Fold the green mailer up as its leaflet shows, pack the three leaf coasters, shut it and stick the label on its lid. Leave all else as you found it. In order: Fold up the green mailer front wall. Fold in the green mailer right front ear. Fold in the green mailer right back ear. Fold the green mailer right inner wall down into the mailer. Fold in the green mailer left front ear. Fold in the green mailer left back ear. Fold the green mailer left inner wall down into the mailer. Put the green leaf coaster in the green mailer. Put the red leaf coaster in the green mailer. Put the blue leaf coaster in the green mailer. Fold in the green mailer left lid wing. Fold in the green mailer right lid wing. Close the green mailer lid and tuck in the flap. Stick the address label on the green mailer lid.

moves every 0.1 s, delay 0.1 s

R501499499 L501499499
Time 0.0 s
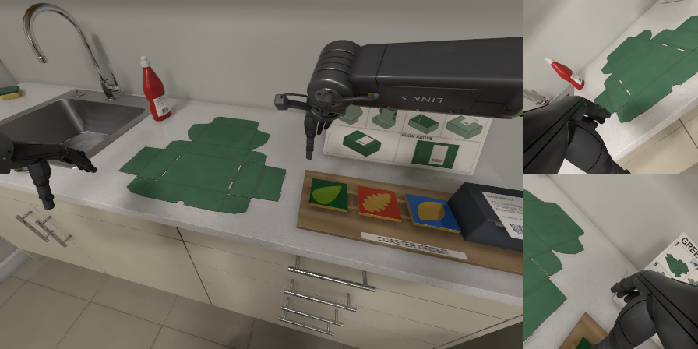C542 R529566353500600500516500599081t513490603i518589604m503590605r489590602l476588586e586514283 L410570321500600500484500401080t513510603i518411604m503410605r489410602l476412586e375558238 E510542

R501497499 L501497499
R501492499e499493501 L501492499e500492501
R501484498e500485501 L501483499e500484500
R501475498e500476501 L501475498e500475500
R501469498e499472500 L501468498e500471502
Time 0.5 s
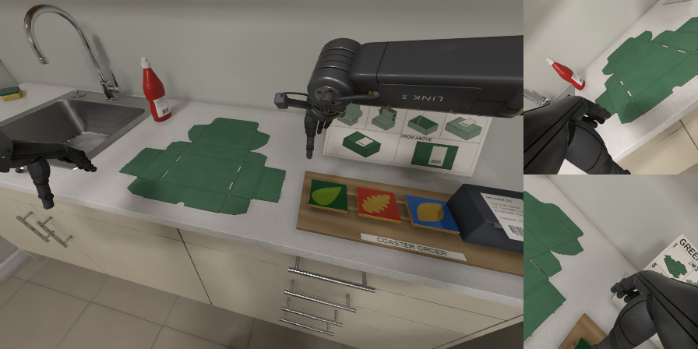C542 R529566353500600500516500599081t513490603i518589604m503590605r489590602l476588586e586513283 L410570321500600500484500401080t513510603i518411604m503410605r489410602l476412586e375557238 E510542

R501466499e499471500 L501466498e500471503
R501467499e499471500 L501467499e500471503
R501469499e499471500 L501469499e500470502
R501472499e499472500 L501471499e500472501
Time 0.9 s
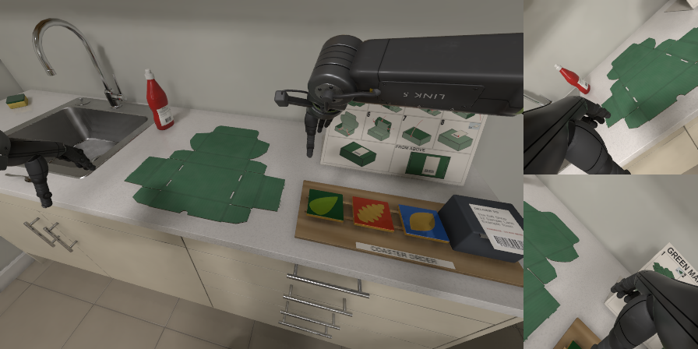C542 R529565353500600500516500599081t513490603i518589604m503590605r489590602l476588586e586514283 L410569321500600500484500401080t513510603i518411604m503410605r489410602l476412586e375558239 E510542

R501474498e499474501 L501473499e500473500
R501473498e499474501 L501473499e500474501
R501473498e499474501 L501473499e500473500
R501473499e499474501 L501474498e500473500
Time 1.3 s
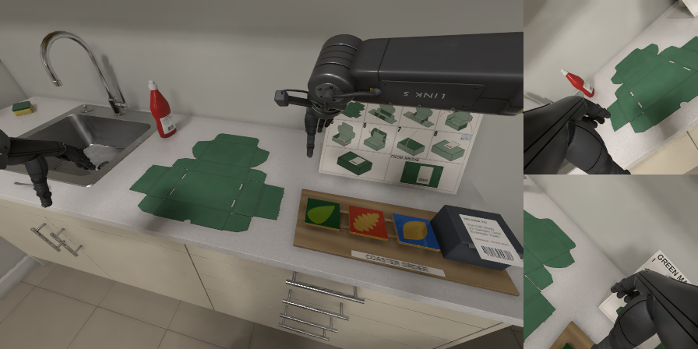C542 R529565353500600500516500599081t513490603i518589604m503590605r489590602l476588586e586514283 L410568321500600500484500401080t513510603i518411604m503410605r489410602l476412586e375558239 E510542

R501477499e499476502 L501477498e500474498
R501484499e500482502 L501484498e500480497
hold
hold
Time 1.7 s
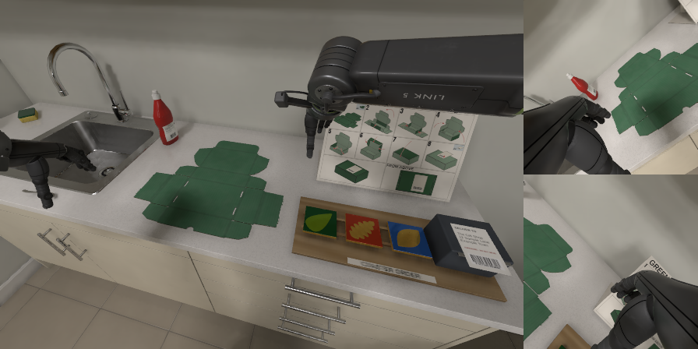C542 R529566353500600500516500599081t513490603i518589604m503590605r489590602l476588586e586514283 L410570321500600500484500401080t513510603i518411604m503410605r489410602l476412586e375558238 E510542

hold
hold
hold
hold
B499504499
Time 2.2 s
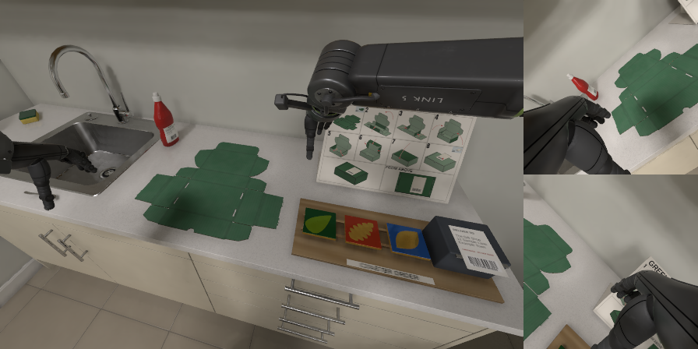C542 R529566353500600500516500599081t513490603i518589604m503590605r489590602l476588586e586515283 L410570321500600500484500401080t513510603i518411604m503410605r489410602l476412586e375558238 E510542

B497512498
L499499499 B495521496
R496499498 B493530495
B492538494
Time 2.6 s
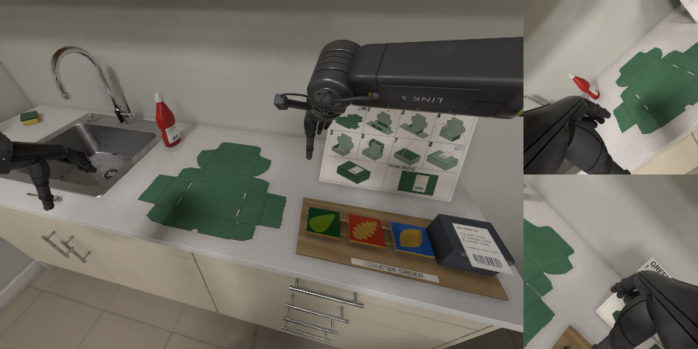C542 R529566353500600500516500599081t513490603i518589604m503590605r489590602l476588586e586515283 L410570321500600500484500401080t513510603i518411604m503410605r489410602l476412586e375558238 E510542

B490546493
B489552491
B488556490
B487559490
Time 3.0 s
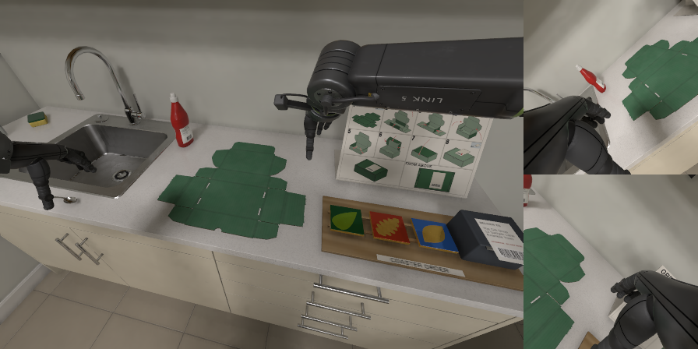C542 R529566353500600500516500599081t513490603i518589604m503590605r489590602l476588586e586515283 L410570321500600500484500401080t513510603i518411604m503410605r489410602l476412586e374558238 E510542

B487561490
B487561490
B487559490
B487557491
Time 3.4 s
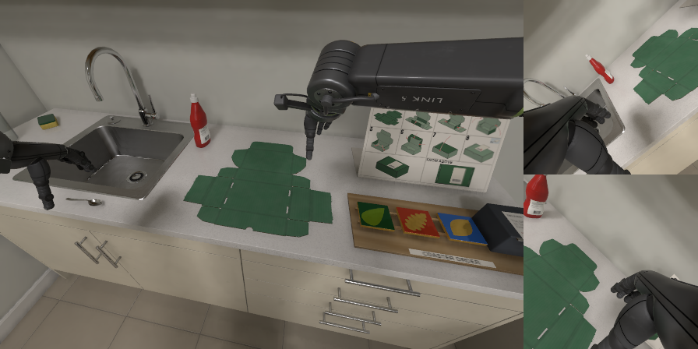C542 R529566353500600500516500599081t513490603i518589604m503590605r489590602l476588586e589515284 L410570321500600500484500401080t513510603i518411604m503410605r489410602l476412586e378558238 E510542

B488553491
B490547492
B491540493
B493532495
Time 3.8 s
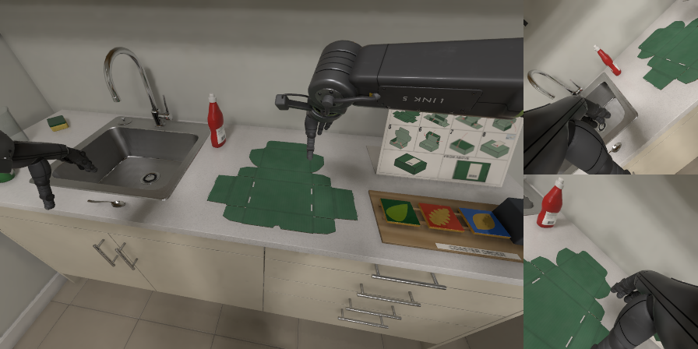C542 R530566353500600500516500599081t513490603i518589604m503590605r489590602l476588586e589515283 L411570321500600500484500401080t513510603i518411604m503410605r489410602l476412586e378558239 E510542

B495524496
B497515498
hold
hold
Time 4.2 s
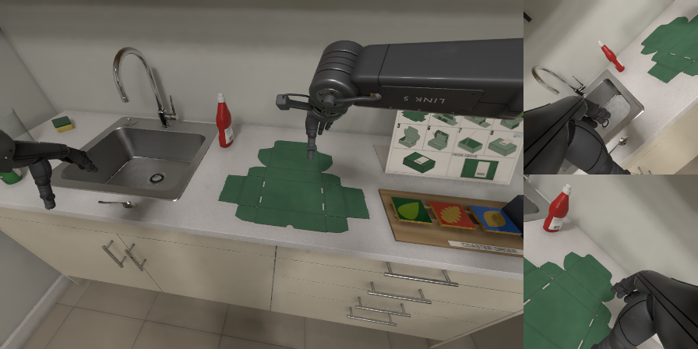C542 R530566353500600500516500599081t513490603i518589604m503590605r489590602l476588586e588515283 L411570321500600500484500401080t513510603i518411604m503410605r489410602l476412586e376558239 E510542

hold
hold
hold
hold
